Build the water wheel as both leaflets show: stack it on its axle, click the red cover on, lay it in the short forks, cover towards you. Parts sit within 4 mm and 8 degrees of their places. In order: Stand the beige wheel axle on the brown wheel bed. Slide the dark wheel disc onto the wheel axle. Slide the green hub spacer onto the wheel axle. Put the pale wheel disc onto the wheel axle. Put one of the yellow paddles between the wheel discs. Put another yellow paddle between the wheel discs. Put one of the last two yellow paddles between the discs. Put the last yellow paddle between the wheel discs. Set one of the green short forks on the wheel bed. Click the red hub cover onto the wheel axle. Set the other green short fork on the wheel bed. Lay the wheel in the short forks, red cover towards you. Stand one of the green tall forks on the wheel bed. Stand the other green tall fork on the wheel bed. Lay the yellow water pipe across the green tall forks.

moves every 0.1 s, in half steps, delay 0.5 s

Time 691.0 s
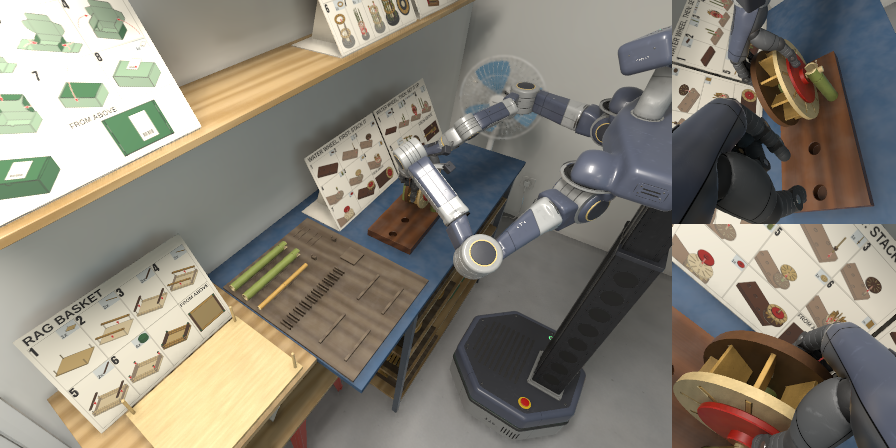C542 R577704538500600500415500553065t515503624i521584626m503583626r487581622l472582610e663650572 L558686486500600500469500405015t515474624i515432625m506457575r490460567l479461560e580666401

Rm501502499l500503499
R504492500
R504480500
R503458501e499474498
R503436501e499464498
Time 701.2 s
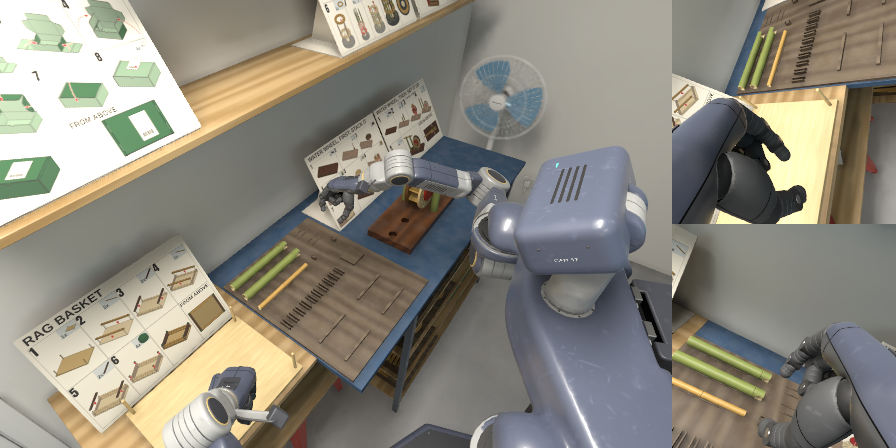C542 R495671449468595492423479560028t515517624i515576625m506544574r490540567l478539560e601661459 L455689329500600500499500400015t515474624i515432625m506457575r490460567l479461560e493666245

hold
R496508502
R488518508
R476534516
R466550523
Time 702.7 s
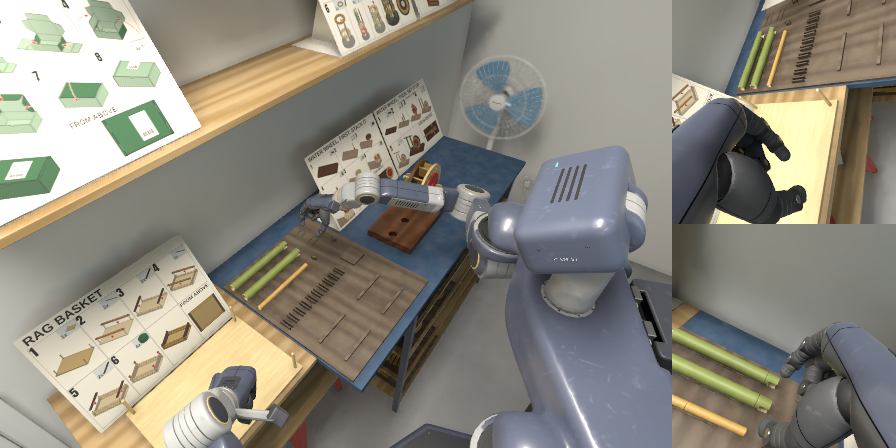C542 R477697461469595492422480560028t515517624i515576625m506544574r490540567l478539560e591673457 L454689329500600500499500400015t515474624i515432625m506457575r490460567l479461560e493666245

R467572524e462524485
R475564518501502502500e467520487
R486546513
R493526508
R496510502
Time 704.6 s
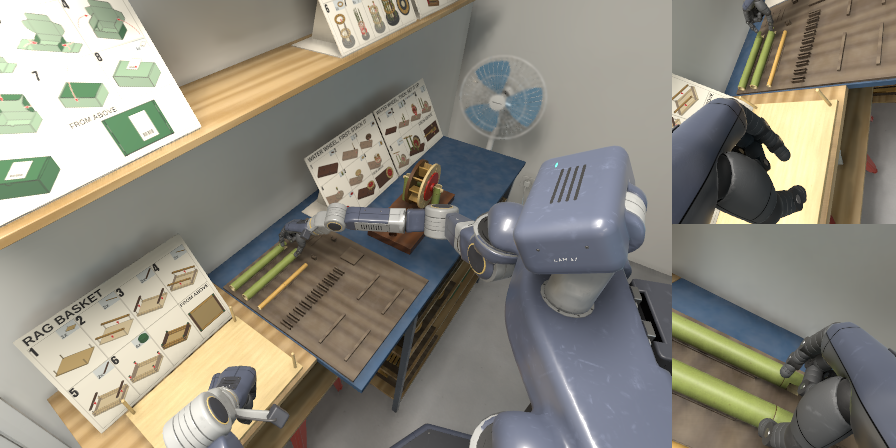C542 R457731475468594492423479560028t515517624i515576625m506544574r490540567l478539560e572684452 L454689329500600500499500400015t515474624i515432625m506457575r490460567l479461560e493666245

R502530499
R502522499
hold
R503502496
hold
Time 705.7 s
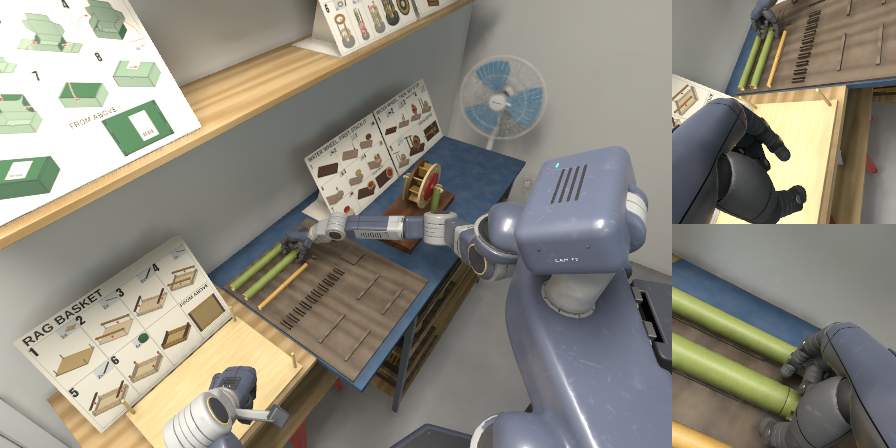C542 R458740475468594492423479560027t515518624i515576625m506544574r490540567l478539560e572688449 L455689329500600500499500400015t515474624i515432625m506457575r490460567l479461560e493666245

Rt499503500i499496500
Rt499503500i499496500
Rt500504500i500496500
Rt500499500i501495500
Rt500502499i501497499r500500499
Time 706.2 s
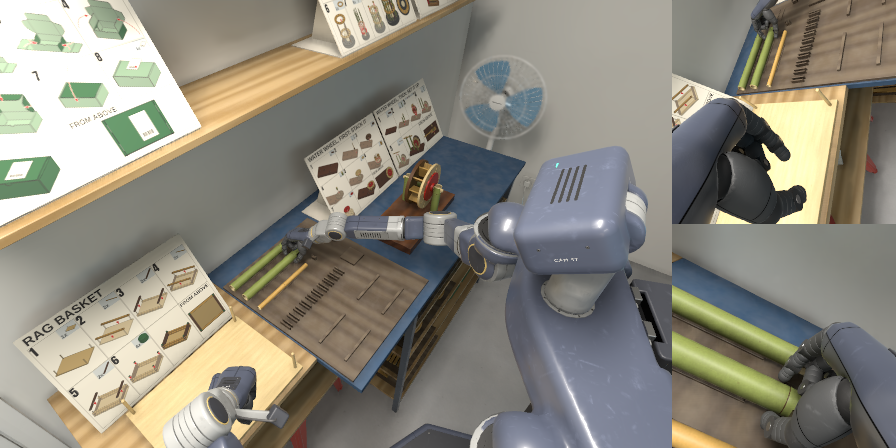C542 R458741475468595492423479560018t516524624i516571625m506543574r490540567l478539560e571688449 L454689329500600500499500400015t515474624i515432625m506457575r490460567l479461560e493666245

Rt500507498i501493498m500500498r500500498l501500498
Rt501512497i501490497m500500497r500500497l501500497
R502498499m500500497r500500497
Rm500500497r500500497l501500497
Rm500500497r500500497
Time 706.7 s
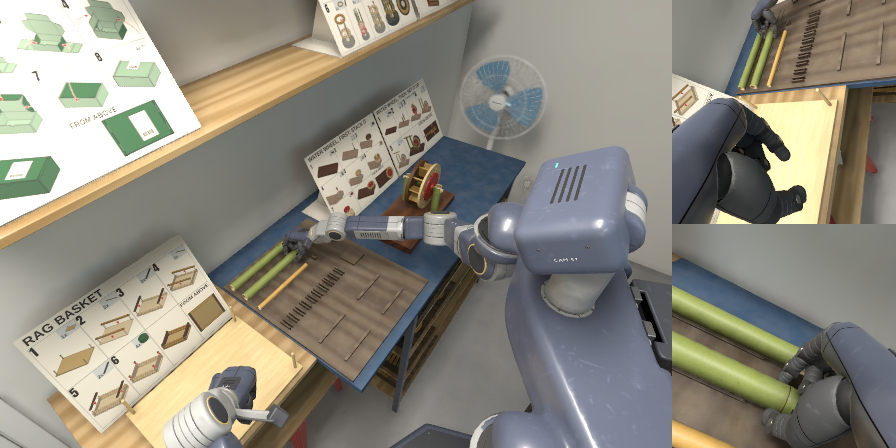C542 R458741475468595492423479560014t515526624i515566626m506543574r490540567l478539560e572688449 L454689329500600500499500400015t515474624i515432625m506457575r490460567l479461560e493666245

Rt500507499i500494499m500500497r500500497l501500498
Rt500504499i500497499m500500497r500500497l500500498
Rm500500497r500501498l500501498
R501492497502500499500
R498482496505500496500r500502500l500501500
R497464495512500492500e487478510
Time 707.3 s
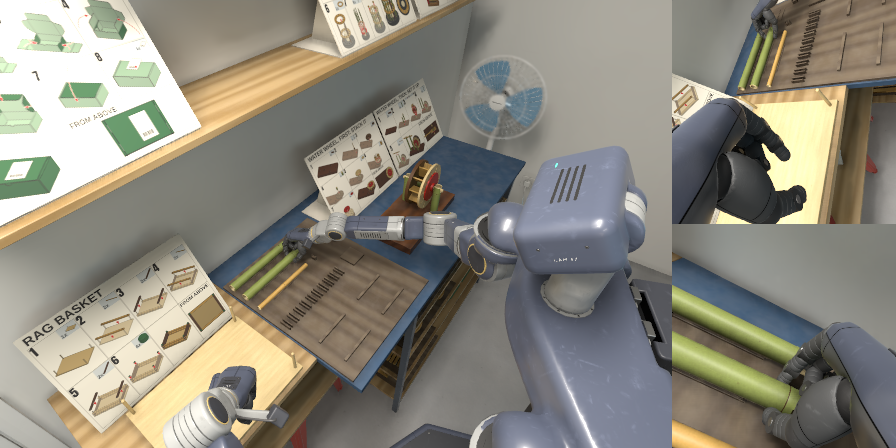C542 R458741475468595492423479560012t516527624i515565625m506544569r490540561l479539555e571688449 L454689329500600500499500400015t515474624i515432625m506457575r490460567l479461560e493666245

R496446491518500487500
R495434489521500483500
R494428487522500481500
R493428486522500481500i501495499m500500501e463448515
R490428485523500483500e459444513
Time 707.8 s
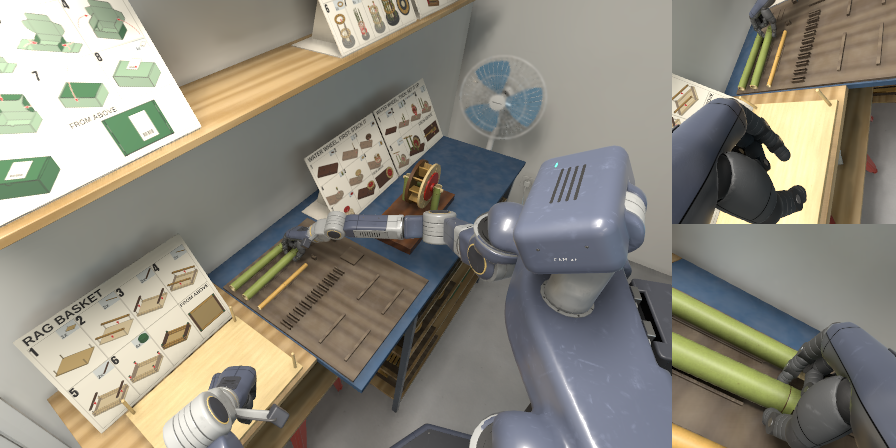C542 R457738475471595495423479560013t515527624i515566625m506544566r490541559l479540554e571688450 L454689329500600500499500400015t515474624i515432625m506457575r490460567l479461560e493666245

R490430483525500482500i500496499
R488434479524500480500
R485436478524500480500
R482438475523500483500t501504500
R481442474523500483500e441448484
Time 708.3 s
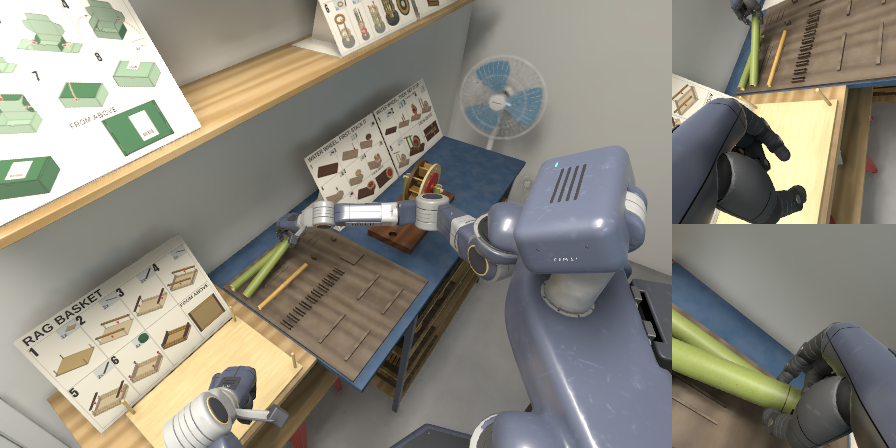C542 R456720473486598515419480556013t515527624i515566625m506544566r490542560l479541554e565677454 L454689329500600500499500400015t515474624i515432625m506457575r490460567l479461560e493666245

R482442471524500480500
R481442469524500480500
R481444469523498483500
R482446467523494483500
R486448462522490485500t501506498i501495499
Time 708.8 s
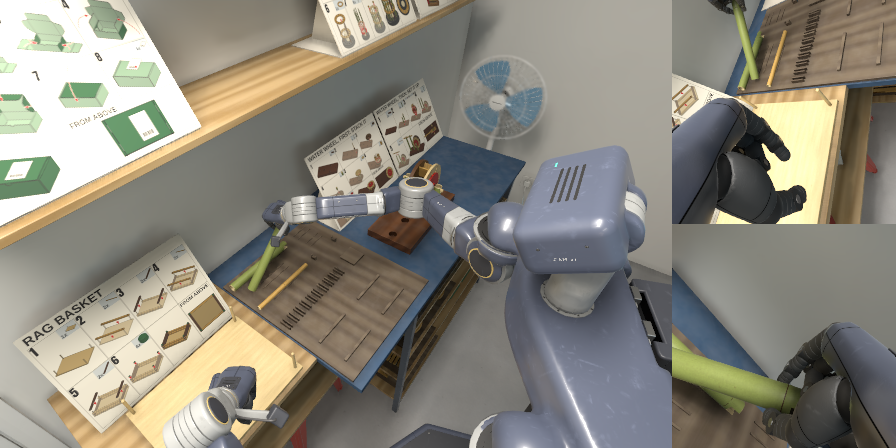C542 R452702468503593537416482551013t515527624i515566625m506544566r490542559l479541554e552663453 L454689329500600500499500400015t515474624i515432625m506457575r490460567l479461560e493666245

R495456461519482489500e482472486
R503468459514474493500t500507498i501494499m500501499r499500499l500500499e504478503
R508478461509470496500i501493499r499501498e514486511
R511484464505468497500m500501498e524494517
R514490464502468499500l500501499e526496518
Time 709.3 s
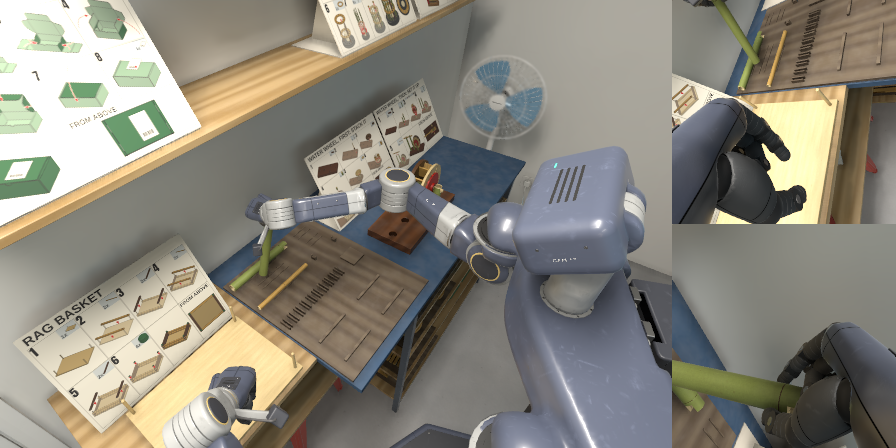C542 R447687460517580557412487545013t516527624i515566625m506544566r490542559l479541554e537651446 L454689329500600500499500400015t515474624i515432625m506457575r490460567l479461560e493666245

R514490464502468499500r500500499
R514488464504468498500
R513486463504468500500t500504500i500495499
R514488464503468501500m500500501r500500501l501499501
R514490464502468499500i500496499m500499502
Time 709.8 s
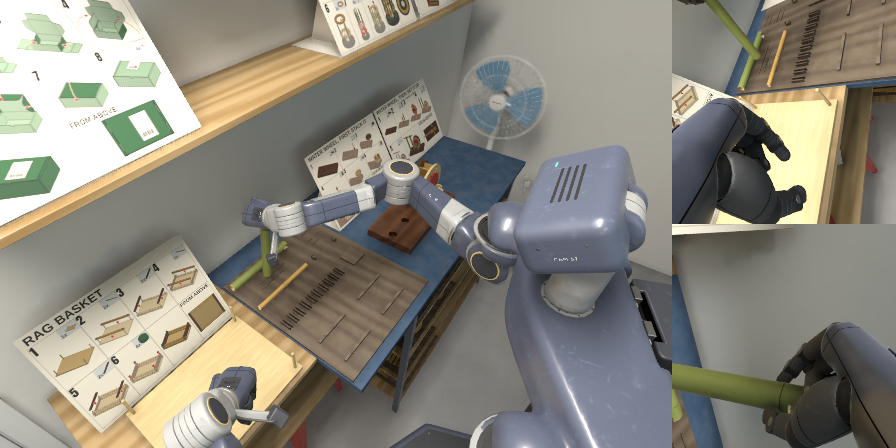C542 R447679449504573568403488519013t516528624i515566625m506545565r490542558l478541553e539645447 L454689329500600500499500400015t515474624i515432625m506457575r490460567l479461560e494666245

R514490464502468499500t501506499i501495499e526494512
R512488465502468499500t501505499i501496499r500499501l500500501e528492513
R513488467504468498500e528492511
R513488467504468500500t500505499
R512488465503468501500
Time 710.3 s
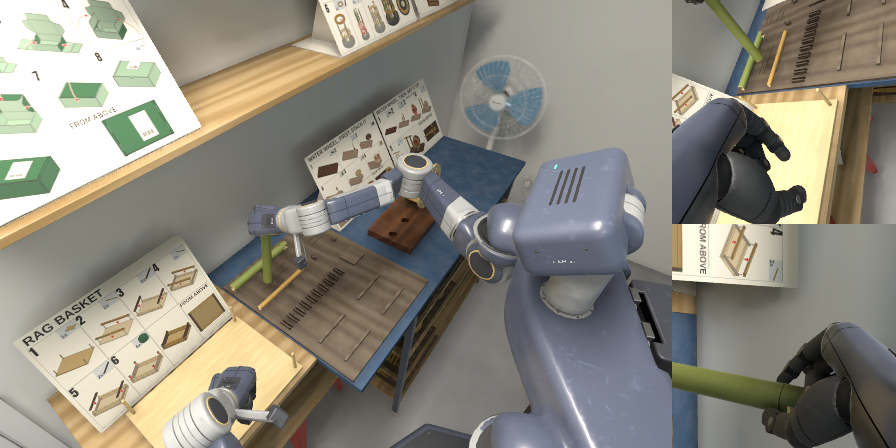C542 R450676439482570569402488487013t515527625i515566625m506545565r490542558l478541553e548645453 L454689329500600500499500400015t515474624i515432625m506457575r490460567l479461560e493666245

R512488465502466499500
R513488467504468498500
R512488465504468500500t500506498i500494498e520488506
R512490465502468499500t500505499i500495499e523486507
R513490467502468499500e520486504
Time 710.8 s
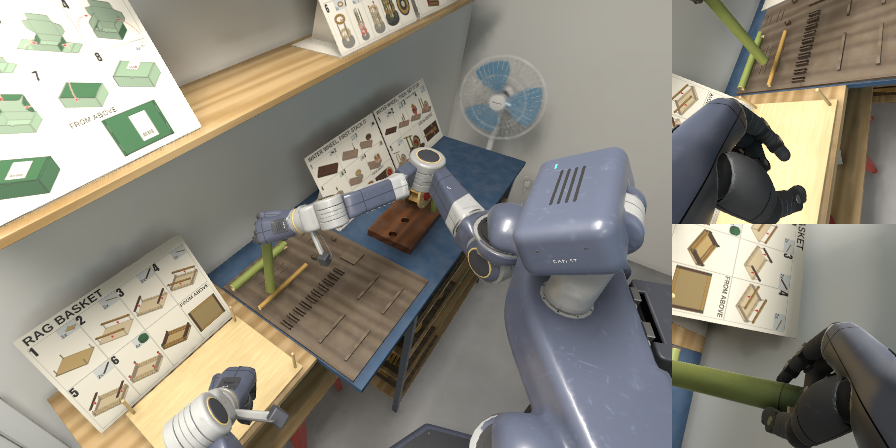C542 R452673430462568563410490457013t516527625i515566625m506544566r490541559l478541554e556643457 L454689329500600500499500400015t515474624i515432625m506457575r490460567l479461560e493666245

R513488467504466498500
R511488468504466498500
R511488466502468499500t500506498i501493498r500501499
R511488466502468499500t500507498i501492498m500501499l501500499
R511488468504468500500t500509498i501491498m500501498r500501498l500501498
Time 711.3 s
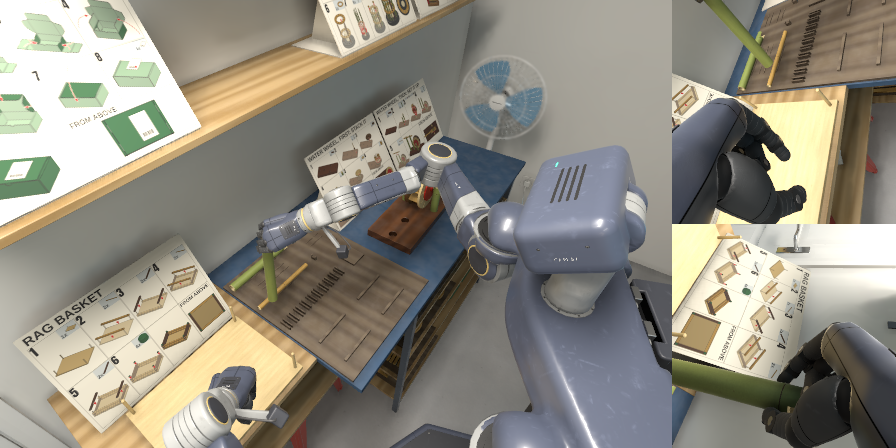C542 R454671420445567550428492431013t516527624i515566625m506544566r490541559l478541554e563641459 L454689329500600500499500400015t515474624i515432625m506457575r490460567l479461560e493666245

R511488468504468500500t500508498i501493498
R511490466504466498500t500506499i501494499e492524502
R511488466504466498500t501504499i501496499
R511488468503468501500t501506499i501495499m500500501r500500501l501499501
R511490468503470501500t500504499i500496499
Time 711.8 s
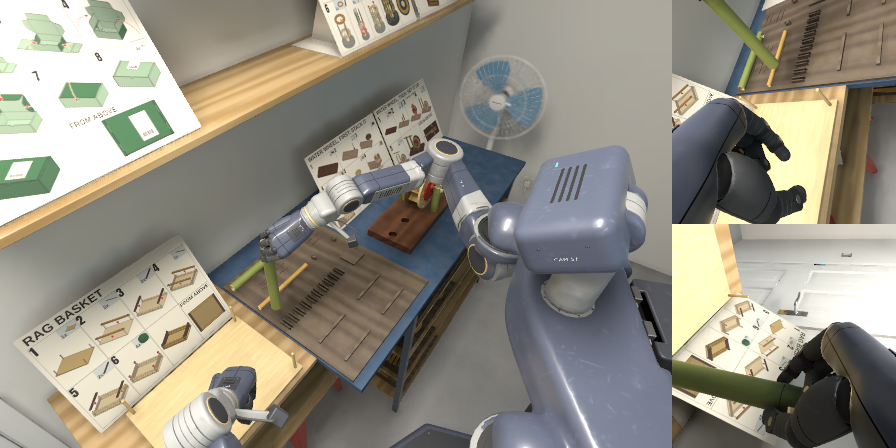C542 R457668410432566532453495412012t516527624i515565625m506544565r490542558l478541553e567639459 L454689329500600500499500400015t515474624i515432625m506457575r490460567l479461560e493666245

R509492473504476498500m500499502
R506492484502484499500r500499501l500500501
R505496491500490500500
hold
R502498499
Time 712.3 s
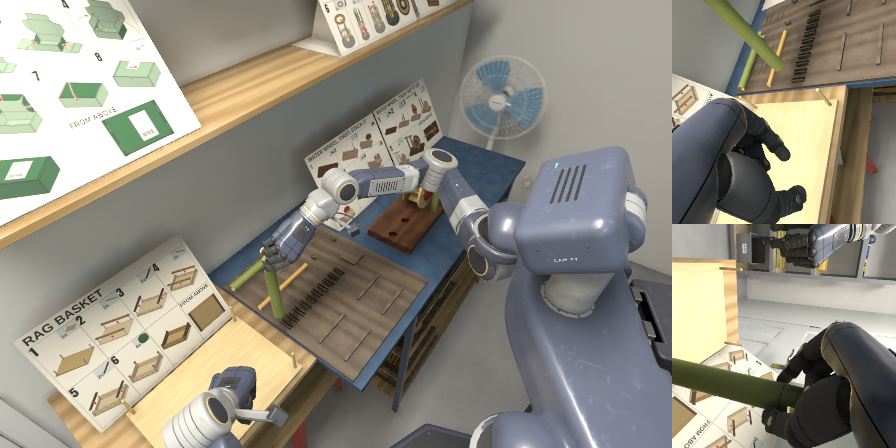C542 R459665400425565512483499402013t516527624i515566625m506545565r490542558l478541552e564646459 L454689329500600500499500400015t515474624i515432625m506457575r490460567l479461560e493666245

hold
hold
hold
hold
R503500501
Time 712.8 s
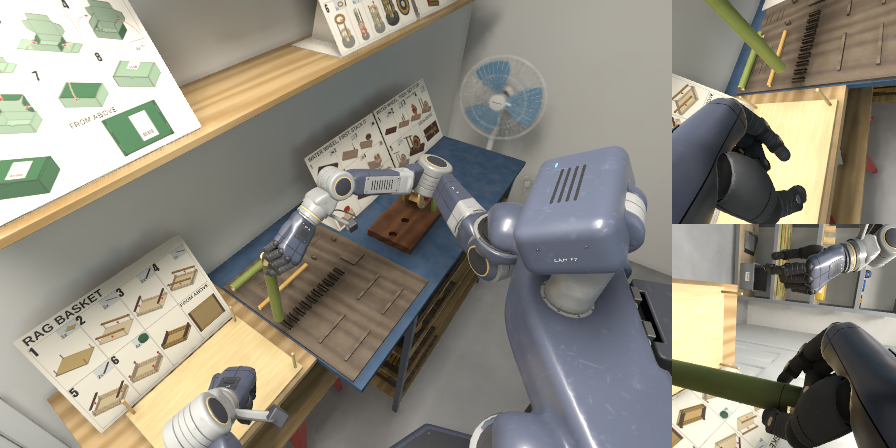C542 R460664397425565504494500400013t516527624i515566625m507544566r490541559l478541554e561649458 L454689329500600500499500400015t515474624i515432625m506457575r490460567l479461560e493666245

hold
hold
hold
B499498499
B498491495
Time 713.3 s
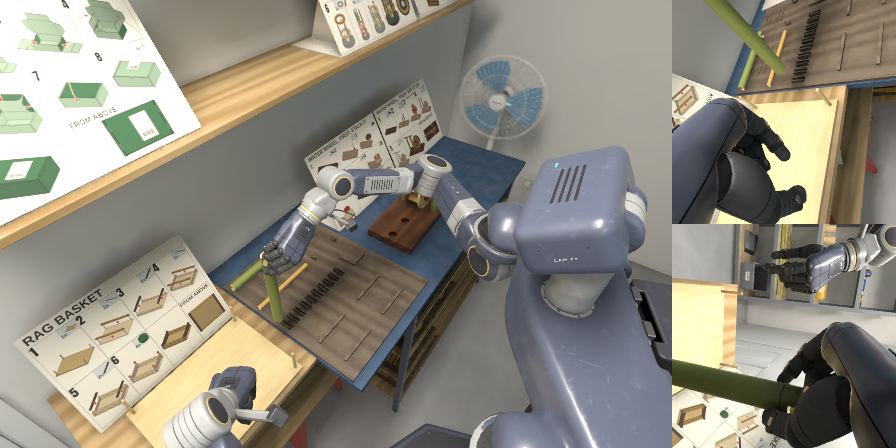C542 R460664397425566504494500400013t516527624i515566625m507544566r490541559l478541554e561649458 L454689329500600500499500400015t515474624i515432625m506457575r490460567l479461560e493666245

B495482490
B493473484
B490465479
B488457475
B485450472
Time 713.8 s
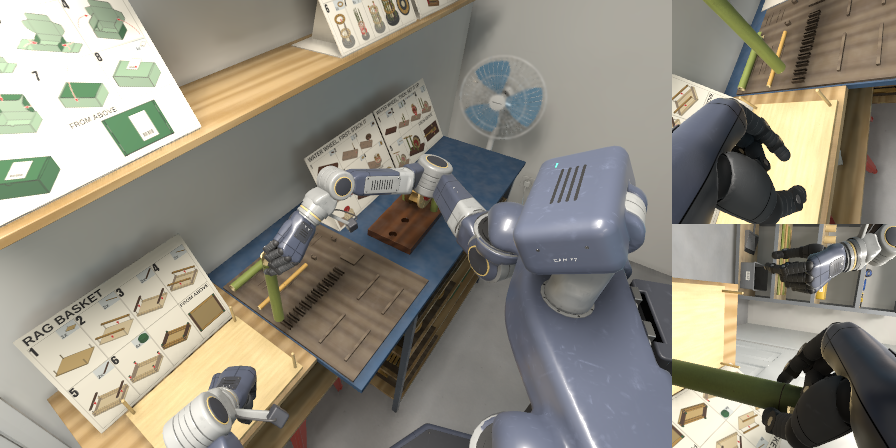C542 R460664397425566505494500400013t516527624i515566625m507544566r490541559l478541554e561649459 L455690329500600500499500400015t515474624i515432625m506457575r490460567l479461560e494666245

B484445469
B483441466
B482438464
B481437463
B480437463
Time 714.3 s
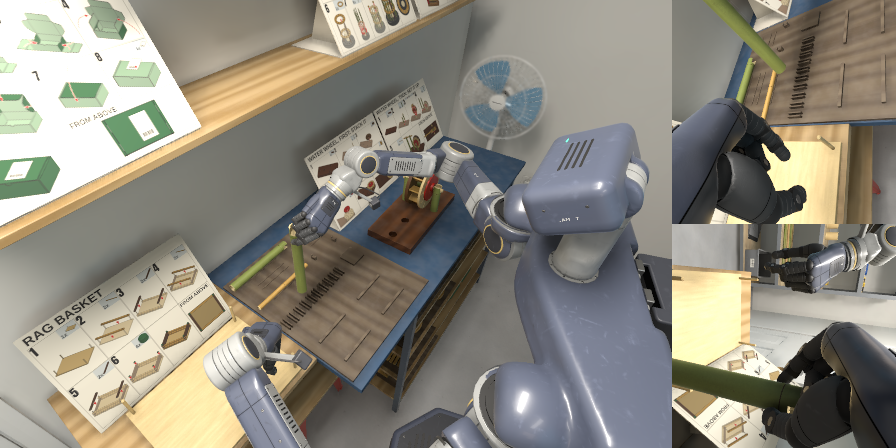C542 R476664424425566511486500401013t516527624i515566625m507544566r490541559l478541554e580650475 L466689356500600500491500400015t515474624i515432625m506457575r490460567l479461560e497666266

B481437463
B482440465
B483444467
B485449470
B487455474
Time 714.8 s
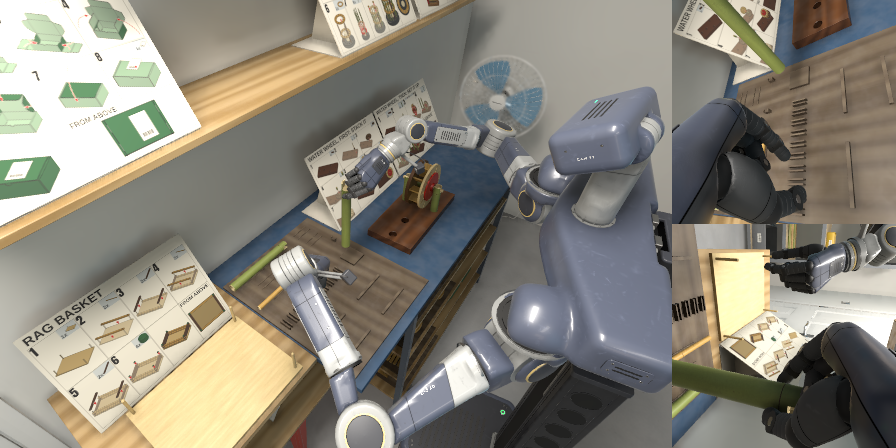C542 R510664468427566521473500404013t516527624i515566625m507544566r490541559l478541554e618649503 L490690402500600500478500403015t515474624i515432625m506457575r490460567l479461560e509666308

B489462478
B492470483
B495479488
B497488493
hold
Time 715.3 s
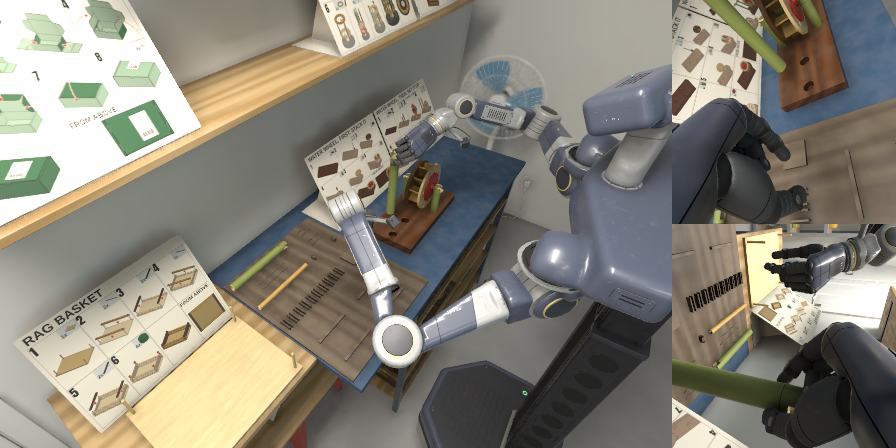C542 R547664504430565530461499408013t516527624i515566625m507544566r490541559l478541554e660649526 L519689442500600499465499406015t515474624i515432625m506457575r490460567l479461560e526666346

hold
hold
hold
hold
R505508502500498500500
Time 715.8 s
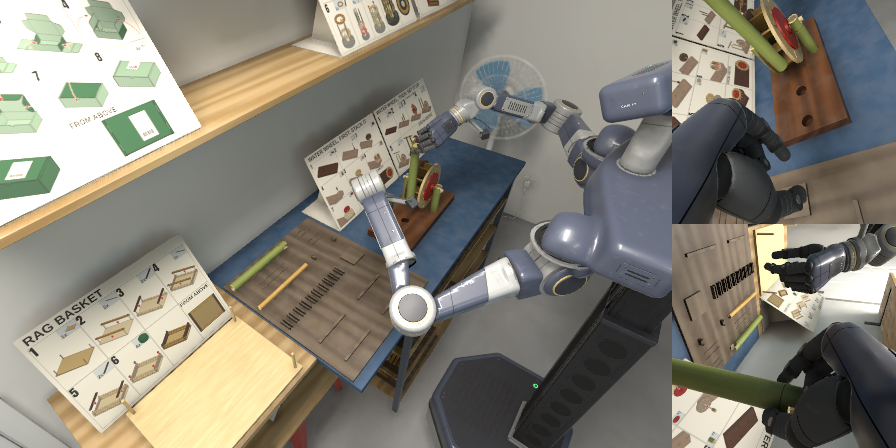C542 R563664517432565533456499410013t516527624i515566625m507544566r490541559l478541554e679649534 L532689456500600499461499408015t515474624i515432625m506457575r490460567l479461560e535666363

R502522499500494500500t499508498i501491498
R499544498499488498500t500512497i502488497m500501499r500501499l501500499
R499560498497482499500t500512497m500501498r500501498e489552496
R500566500497480499500t501513497i502488497l500501498e488552494
R503564501499482498500m500501498r500501498e488550493
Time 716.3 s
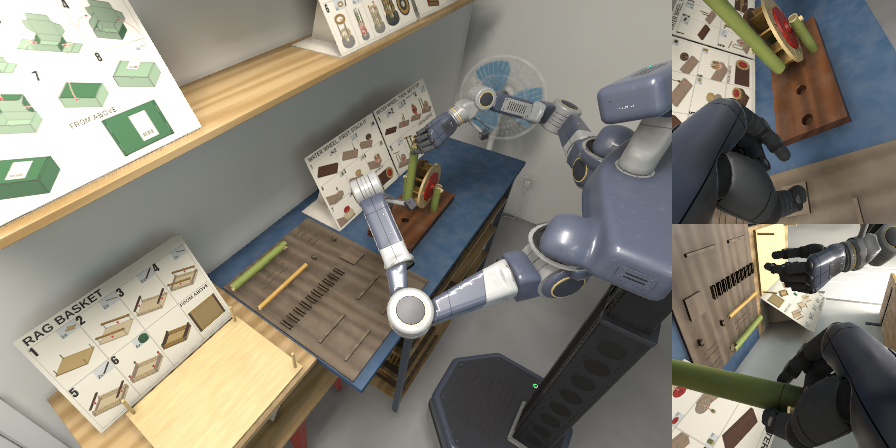C542 R562664516432565533456500410013t516527624i515566625m507544566r490541559l478541554e679649534 L531689455500600500461500408015t515474624i515432625m506457575r490460567l479461560e535666363

R504548498499486498500e490536494
R501528497499492498500
R501512497500496500500
hold
hold
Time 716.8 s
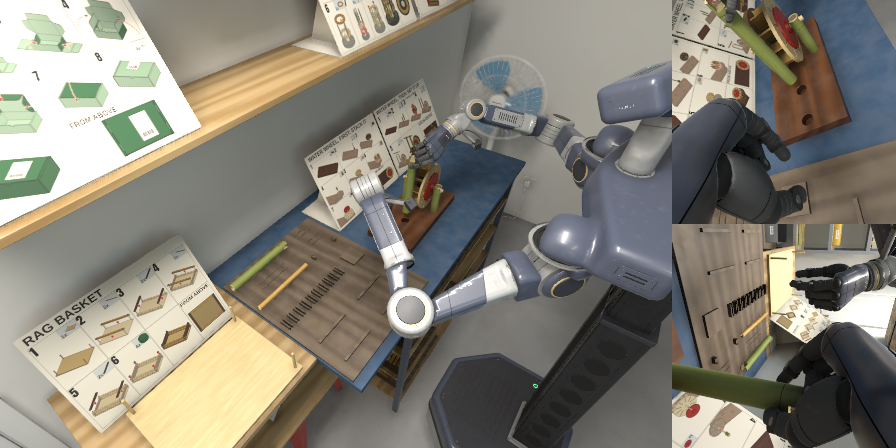C542 R562679516429567522469499405012t515528624i515565625m507545564r490542557l478541552e678660533 L531689455500600500461500408015t515474624i515432625m506457575r490460567l479461560e535666363

hold
hold
R501498497
R500498496
R497498495
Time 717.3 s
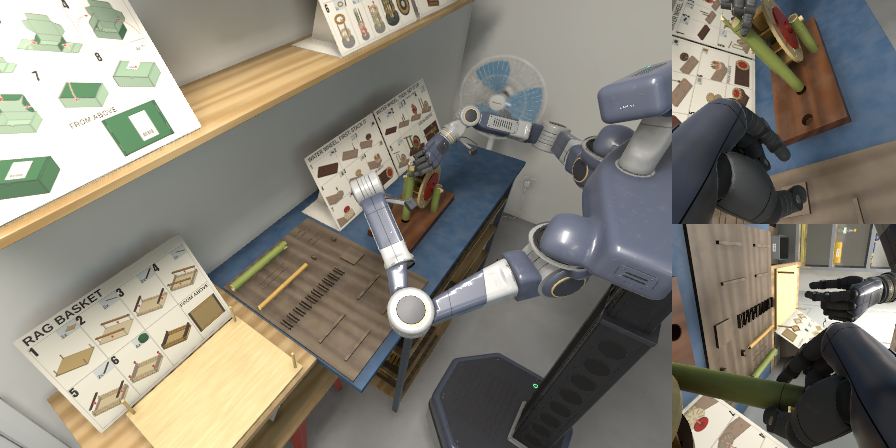C542 R562685516428567518475499403012t515528624i515565625m507545563r490543556l478542551e677666532 L531689455500600500461500408015t515474624i515432625m506457575r490460567l479461560e535666363

R497500493
R497500493
R499500494
hold
hold
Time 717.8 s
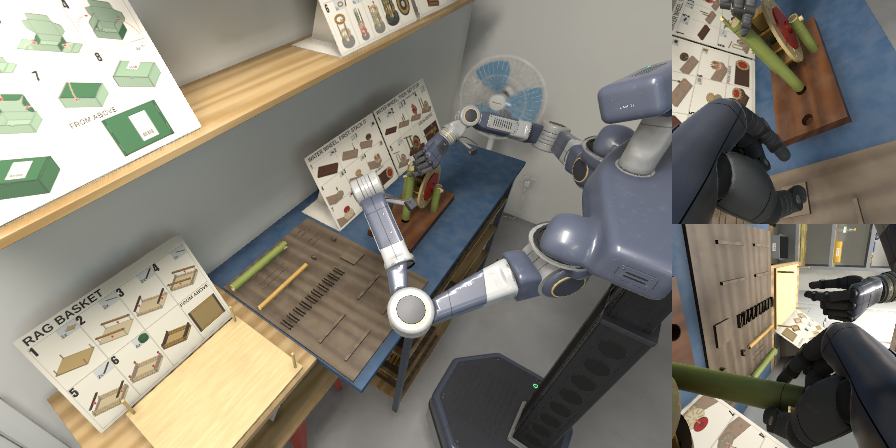C542 R562685516428567518475499403012t515528624i515565625m507545563r490543556l478542551e677666532 L531689455500600500461500408015t515474624i515432625m506457575r490460567l479461560e535666363

R503500496
R505500496
R505506496
R503510496
R504510498
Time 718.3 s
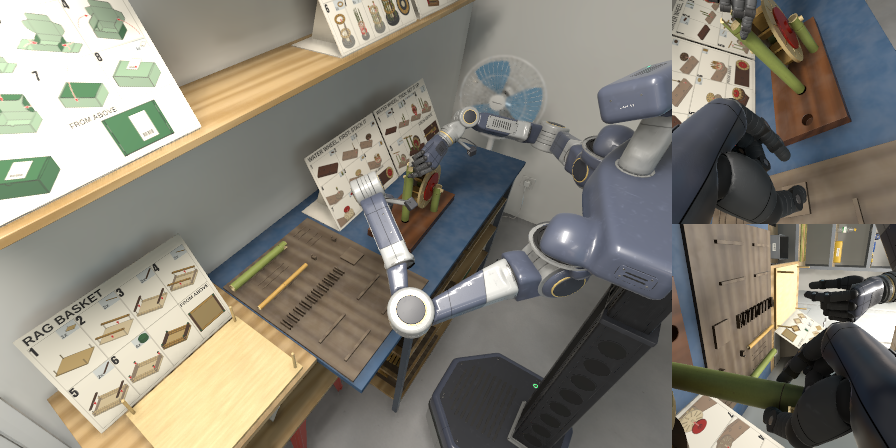C542 R561685515428567518475499403012t515528624i515565625m507545563r490543556l478542551e676666532 L531689455500600500461500408015t515474624i515432625m506457575r490460567l479461560e535666363

R504508498
Rt502512497
hold
hold
hold
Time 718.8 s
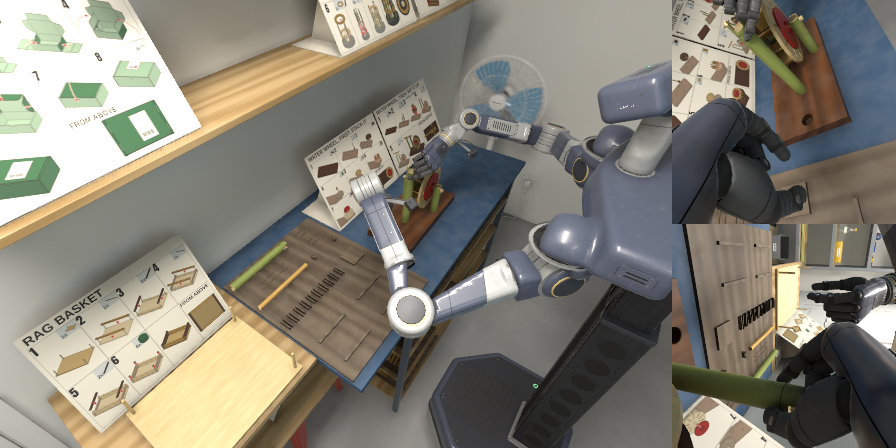C542 R561687514428567518475499403012t515528624i515565625m507545563r490543556l478542551e676667532 L531689455500600500461500408015t515474624i515432625m506457575r490460567l479461560e535666363

R503502501500498500500
R504506503498496501500
R502512504496494502500
R503514505496492502500
R504512505497494499500
R504508503497496499500e496502500
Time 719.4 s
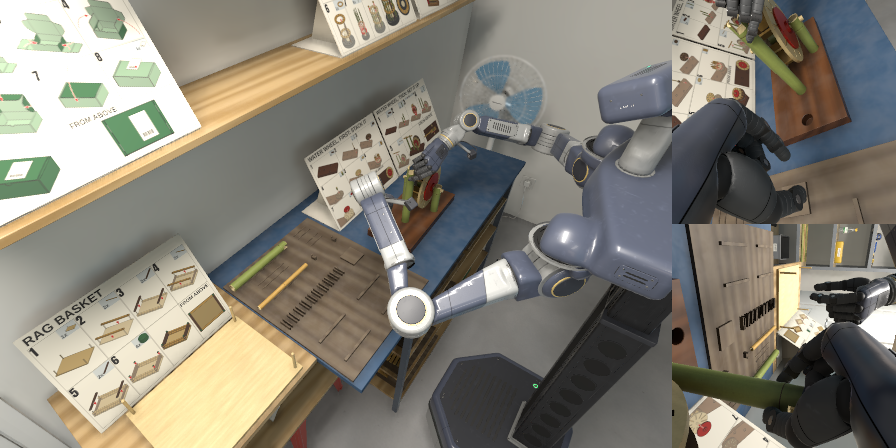C542 R561688514428567518475499403012t515528624i515565625m507545563r490543556l478542551e677668532 L531689455500600500461500408015t515474624i515432625m506457575r490460567l479461560e535666363

R503502501e496496502
hold
R502500499
hold
hold
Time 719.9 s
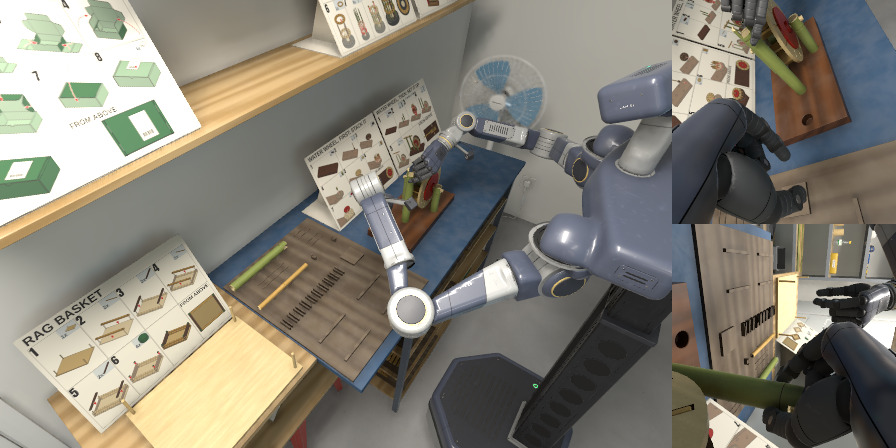C542 R562691516427567512480496402012t515528624i515565625m507545563r490543556l478542551e676672531 L531689455500600500461500408015t515474624i515432625m506457575r490460567l479461560e535666363

hold
Rt501506499i501494499
Rt501500500i500499500
Rt500498500i500501500
Rt500497500i500503500
Rt500497500i500504500
Rt500493500i500508500m500499503r500499502l500499501
Rt500491500i500508500m500498507r500498504l501497503
Rt500493500m500498507r500499503l500499503
Rm500500506r500499507l501499505
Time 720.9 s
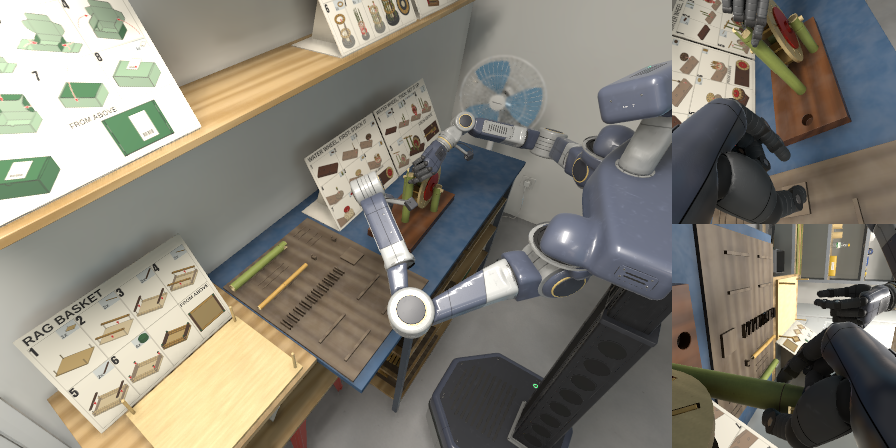C542 R562692516427567511481495402015t515526624i515567626m507545563r490543556l478542551e676671531 L531689455500600500461500408015t515474624i515432625m506457575r490460567l479461560e535666363

Rm500500504
Rm500500503r500499505l501499504
Rl500500502
R507494497m500500501l500500502 L504498500
R516486497l500500501 L506498504
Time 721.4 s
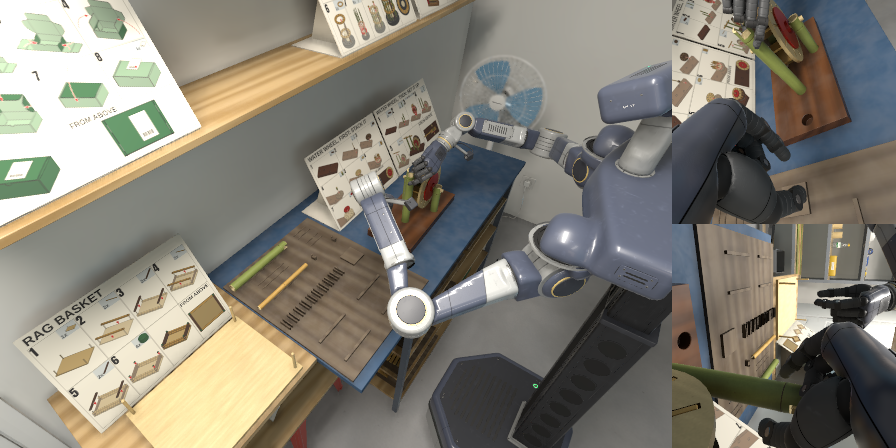C542 R562692516427567511481495402028t515517624i515576626m507543570r490541560l478540554e676671531 L531689455500600500461500408015t515474624i515432625m506457575r490460567l479461560e535666363

R531470494t500501500 L509498505
R549454490498504501500 L511498504501502502500
R548456488491512500500 L510498502
R528474489485522501500e538492495
R507488492482528500500
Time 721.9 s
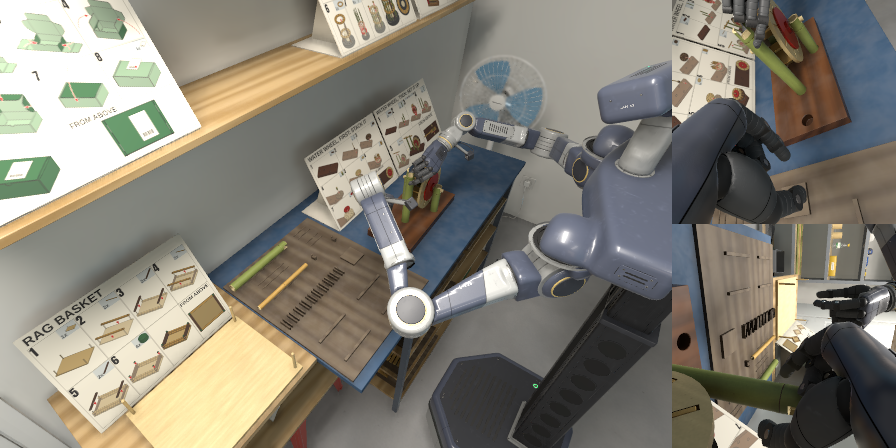C542 R562691516427567511481495402029t515516624i515577626m507543574r490540566l479539559e676671531 L532689456500600500461500408015t515474624i515432625m506457575r490460567l479461560e535666363

R499494494479530499500 L500500500
R498496492480530501500
R501498493480530501500
R501496493480530501500e517486499
R501496493480530501500
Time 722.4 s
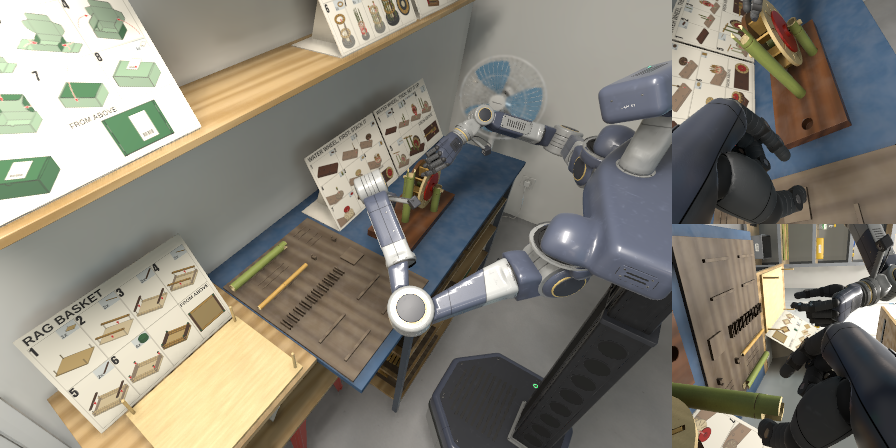C542 R572682514429568515469488406028t515517624i515577626m507543574r490540566l479539560e687669530 L533689457499600500460500408015t515474624i515432625m506457575r490460567l479461560e535666364

R501496493480528501500
R500496496480528501500e513460505
R501496497482530500500
R506496499482530500500
R509494500480530501500
